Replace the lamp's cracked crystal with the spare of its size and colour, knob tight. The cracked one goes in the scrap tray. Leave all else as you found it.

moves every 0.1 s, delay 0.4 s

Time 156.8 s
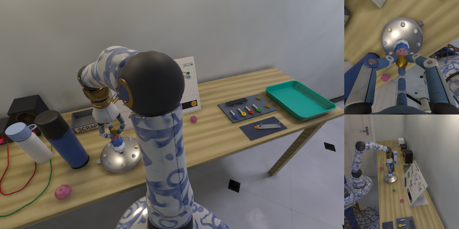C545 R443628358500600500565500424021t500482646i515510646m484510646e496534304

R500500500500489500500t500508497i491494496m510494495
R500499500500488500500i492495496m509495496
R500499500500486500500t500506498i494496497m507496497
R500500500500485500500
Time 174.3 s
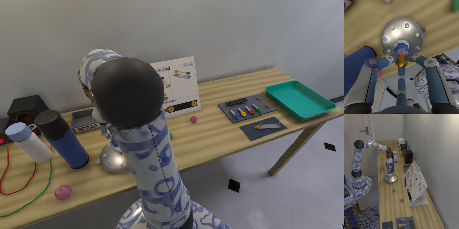C545 R443628358500600500587500450023t500481647i517510647m482510647e487533297

R500498500501445500500
R500498500501446500500
R500499500500446499500t500508497
R500499500500446499500
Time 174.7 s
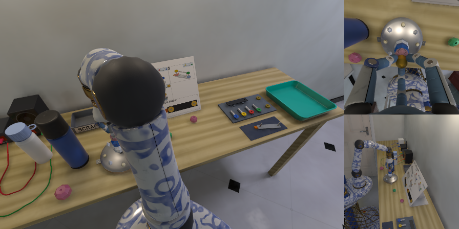C545 R443628358500600500599500512021t500482646i516510646m483509646e488533298

R500498500500446500500
R500499500500446500500
R500499500500446499500
R500499500501446499500
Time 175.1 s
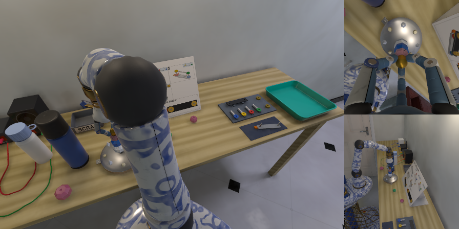C545 R443628358500600500560500580021t500482646i516510646m483509646e488533298

R500499500500445500500
R500499500500445500500i491493495
R500499500500445499500
R500499500501446499500
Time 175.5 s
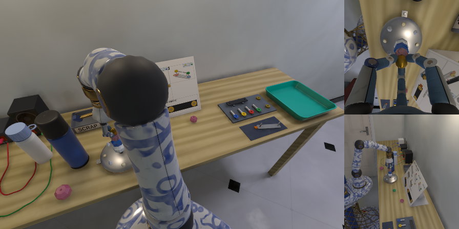C545 R443628358500600500476500597021t500482646i516510646m483509646e489533299

R500499500500446499500
R500499500500445499500
R500499500500446500500
R500499499500445500500
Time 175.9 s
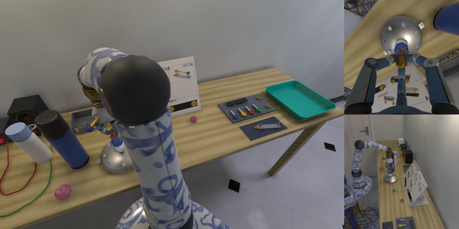C545 R443628358500600500413500549021t500482647i516509646m484509646e490533299

R500499499500445499500
R500499499500446499500
R500499499500446500500
R500499500500446500500
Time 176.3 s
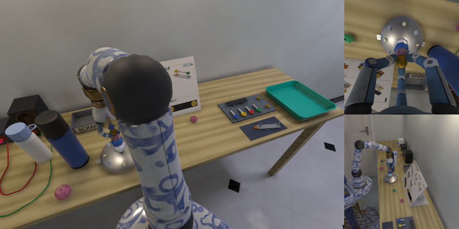C545 R443628358500600500402500482021t500482647i516509646m484509646e490533299

R500499499501445499500
R500498499501445499500
R500499499500446500500
R500499500500445500500
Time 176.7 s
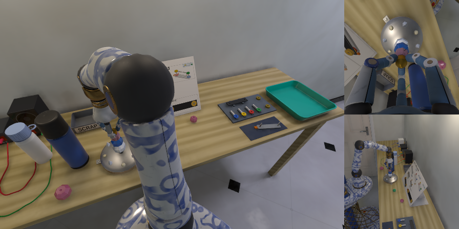C545 R443628358500600500444500417021t500482647i516509646m484509646e491533300

R500499499500448499500t500509496m509494495
R500499499500461499500
R500499499500476500500
R500499499500487500500
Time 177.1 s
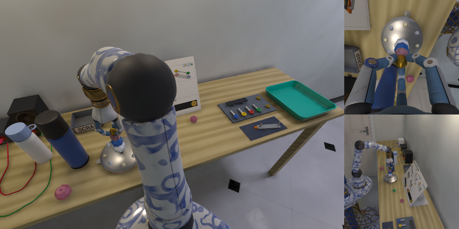C545 R443627358500600500521500402021t500481647i517509646m484509646e492533300

R500499499500493500500
R500499500500494500500
R500499500500494500500
R500499500500494500500
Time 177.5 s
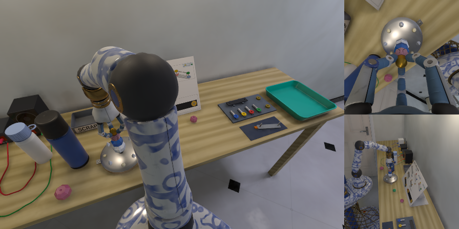C545 R443627358500600500559500420021t500481647i517509646m484509646e493533301

R500499499500493500500
R500500499500492500500
R500499499500491500500
R500499499499490500500
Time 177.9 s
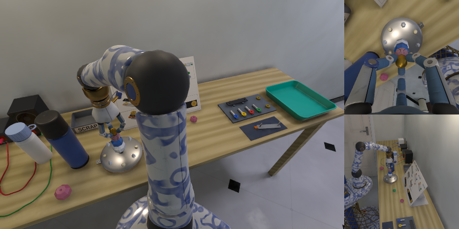C545 R443627358500600500566500425021t500481647i517509646m484509646e498534305

R500499500499488500500
R500499500500486500500
R500500499500485500500
R500500499500485500500
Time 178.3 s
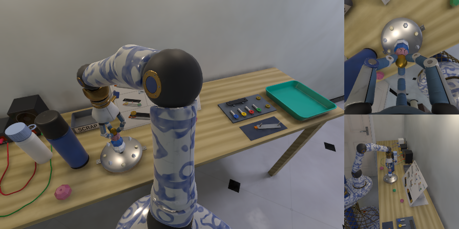C545 R443627358500600500576500435021t500481647i517509646m484509646e504536312

R500499500500486500500
R500499500500491500500m508493495
hold
hold
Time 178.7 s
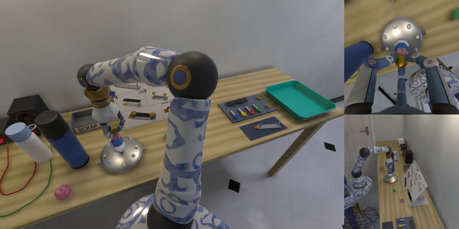C545 R443627358500600500588500453021t500481647i517509646m484509646e514543323

R500499499e504507508
R500497499e506509510
Re503505505
hold
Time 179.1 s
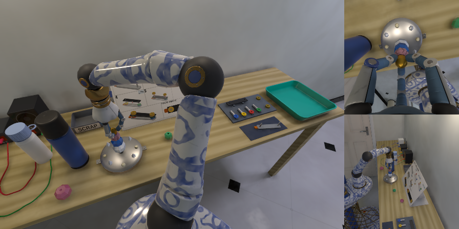C545 R443627358500600501592500460021t500481647i516509646m484509646e517547328

hold
hold
R500492500e503503503
R502485500499501500500e507507506
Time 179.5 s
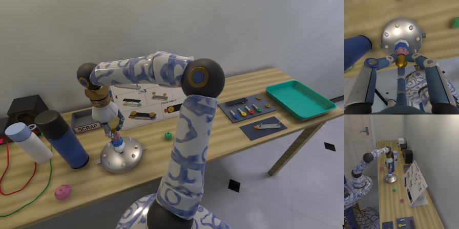C545 R443626358500600500592500460021t500481647i516509646m484509646e518550331

R513488501499506500500e517511507
R524496502500512500500e524508500
R533505502500516500500t500510495i492494496m508494496
R536513502500517500500
R536519503500518500500
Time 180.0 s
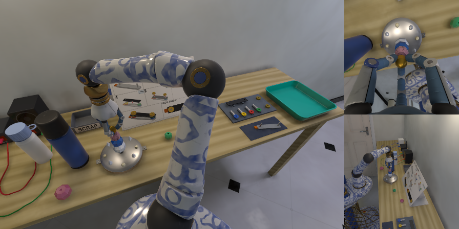C545 R444623358500600500591500459021t500481647i516509646m484509646e522552333

R534521503500518500500
R533523502500518500500
R532525502500518499500
R531528502499518499500
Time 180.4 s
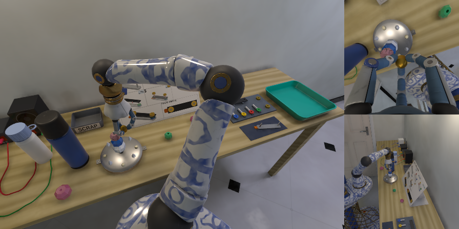C545 R458626359500600500579500439021t500482646i516509646m483509646e534553327

R529529502500518500500
R526531502500518500500
R523533502500518500500
R517535502500517500500e498499501
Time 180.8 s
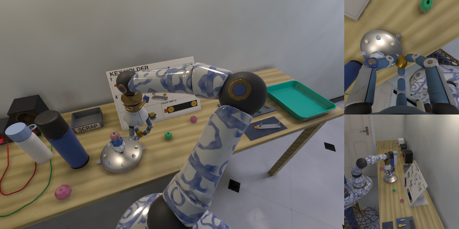C545 R471637360500600500560500420021t500482646i516509646m483509646e541553322

R513535501501516500500e493498504
R507530500501513500500e492500507
R504525500500509500500
R501520501500505500500
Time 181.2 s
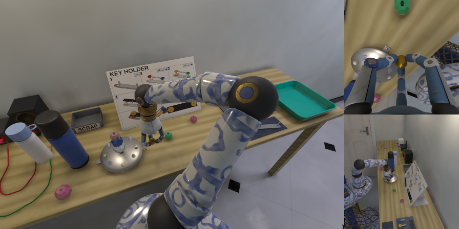C545 R483653361500600499533500406021t500482646i516509646m483509646e543554320

R500516501
R500509500
hold
hold
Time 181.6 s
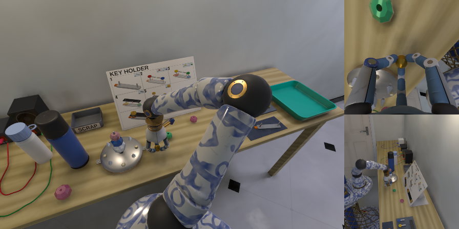C545 R485664361500600500519500402021t500482646i516509646m483509646e541555324

hold
R500500500
R500501500
R500503500
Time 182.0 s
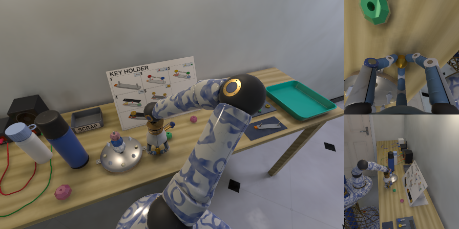C545 R485667361500600500519500402021t500482646i516509646m483509646e541556326

R500504500
R500505500
R500506500
R500506500
R500500500
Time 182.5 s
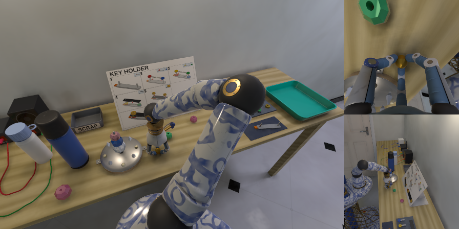C545 R485668361500600500519500402021t500482646i516509646m483509646e541556326

Rt500508497i490495496m510495496
hold
hold
hold
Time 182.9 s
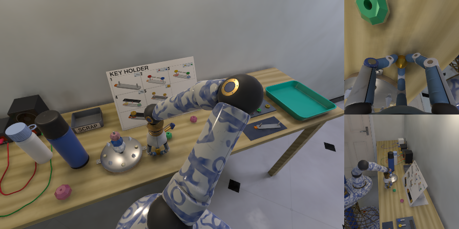C545 R485669361500600500519500402021t500482646i516509646m483509646e540557327

hold
R500499499t500505498i494496497m506496497
Rt500501500i499499500m501499500
Rt500499500i501500500m499500500
Rt500499500i501501500m499501500
Rt500498499i502501499m498501499
R500498500t500498500i502501500m498501500
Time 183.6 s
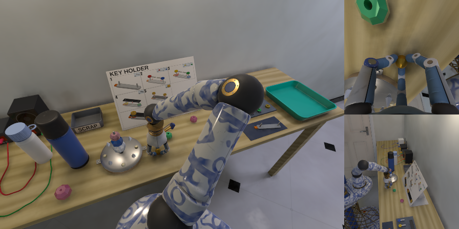C545 R485668361500600500519500402021t500481646i516509646m484509646e540556327

R500490500t500493500i506504500m494504500
R500481500t500489500i509505500m491505500
R499472500501498500500i508505500m492505500
R498466500503495501500
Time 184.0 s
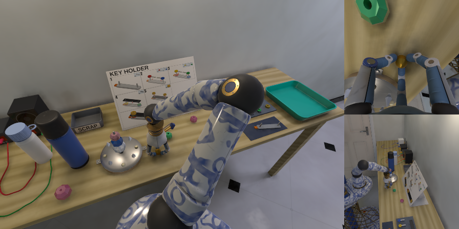C545 R485668361500600500519500402026t500479646i518511646m481510646e540556326

R495458498505493502500
R491452498506491503500e509489470
R485451497506490503500e508493476
R478452498506490503500e505495482
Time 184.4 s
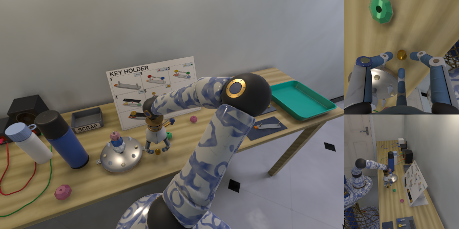C545 R485657361499600502522502403047t500468646i527516646m473515646e541552319

R470456497506490503500
R463461496506490503500
R458469496506490503500
R453476496507490504500
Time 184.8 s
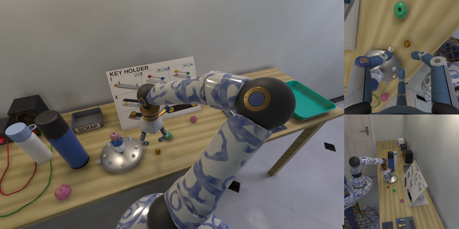C545 R477634360494599512537514408048t500468646i528516646m472516646e544547308

R449484496507490504500
R450493495506490503500e471489508
R461506496505492503500
R475516498504494503500
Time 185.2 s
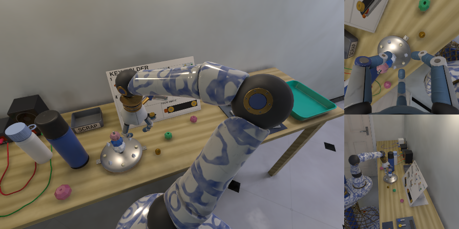C545 R461623359488597520547523415048t500468646i528516646m472516646e538545309

R488523499
R496526500
R500524500
R501519500
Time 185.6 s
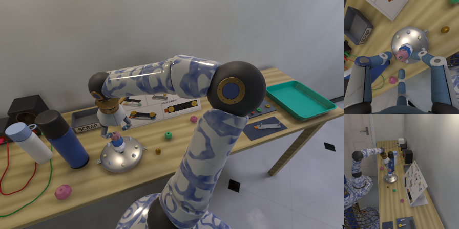C545 R444624357482595525556531423048t500468646i528516646m472516646e528541312

R501511500
hold
hold
hold
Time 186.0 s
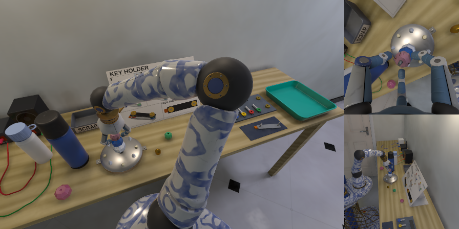C545 R443634357481595525556532424048t500468646i528516646m472516646e524541314

Rt500504500i497498500m504498500
R500501500
Rt500504500i497498500
Rt500504500i497498500m504498500
R500500500t500504500i497498500m503498500
Rt500499500i497498500m504498500
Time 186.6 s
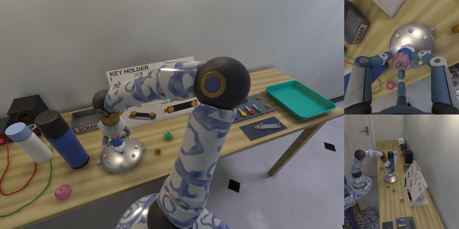C545 R443635357481595525556532424043t500471646i526515646m474515646e523541314

Ri496498500m499500500
Rt500504499i498499499m503498499
Rt500509497i494497497m507496497
Rt500508498i495497498
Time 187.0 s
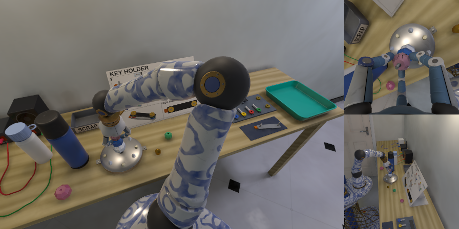C545 R443635357481595525556532424038t500471647i522513647m476513647e523541314

hold
hold
R500491500m506496498
R500482500
R500475500
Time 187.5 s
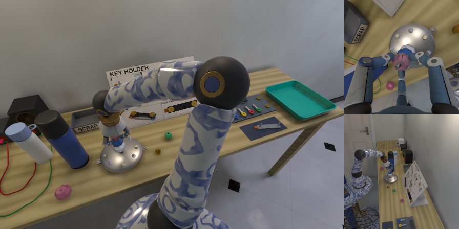C545 R443635357481595525556532424036t500474646i522513646m478513646e523541314

R500473500
R500472500e507499493
R499471501i493496497m507495497
R492469508t500507498i492495497m508494497
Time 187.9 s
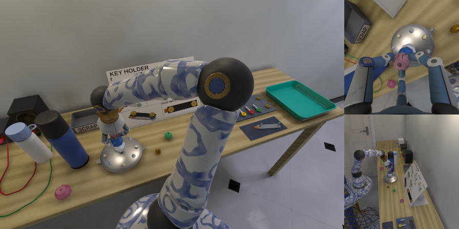C545 R443629357481595525556532424036t500474646i522513646m478513646e526541313

R483468517500501500500i491494496m509494496
R473471525
R466474530501501500500
R463478534501501500500
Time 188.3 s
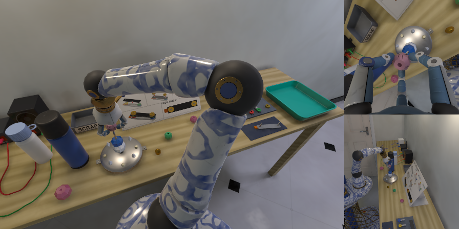C545 R442616359481595525556532424036t500474646i522513646m478513646e527541312

R462482537501502500500
R461488538
R460493538501501501500
R460499538501501501500
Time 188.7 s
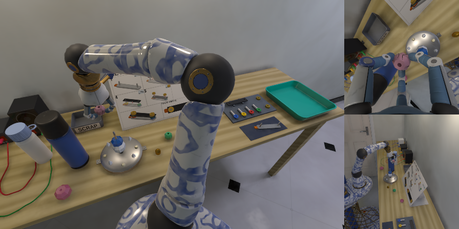C545 R427604373482595525555531423035t500474647i522513646m478513646e514541320

R460505539501502501500
R461513538
R463520536
R466529533502502501500
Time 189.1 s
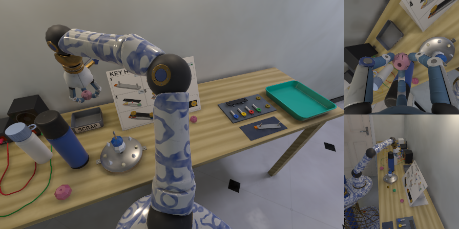C545 R410602389482595525554531421035t500474647i522513646m478513646e495550334

R469536530
R474542525501502500500
R479547521
R484552516e486531510
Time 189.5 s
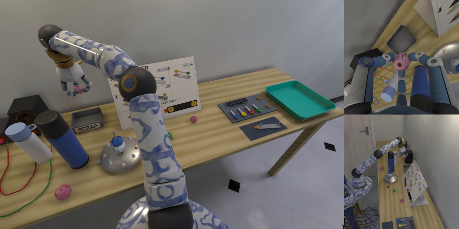C545 R396610401483595525552531421035t500474647i522513646m478513646e475564342

R489554512501501501500e495527512
R493552508501502501500e500522511
R496548505t500508497i492495497m508493497
R498537502
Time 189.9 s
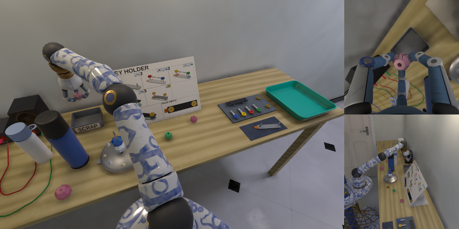C545 R386632410484595526551531420035t500474647i522513646m478513646e463579346

R499525501
R500512500
Rt500505499i495496498m505496498
hold
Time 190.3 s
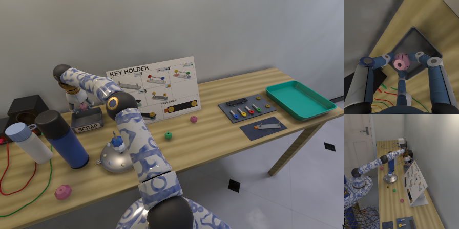C545 R385650412484595527550531419035t500474646i522513646m478513646e462587349

hold
R499507498t500506498i495497498
R499515496
R499520495
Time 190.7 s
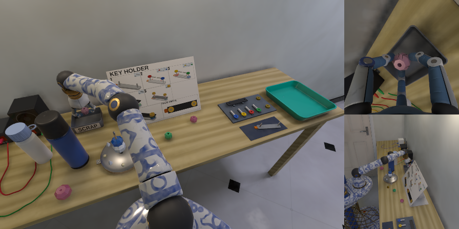C545 R385652412483595527550532419036t500474647i522513646m478513646e463588350

R499522496
R499521498
R499517499
R500511500
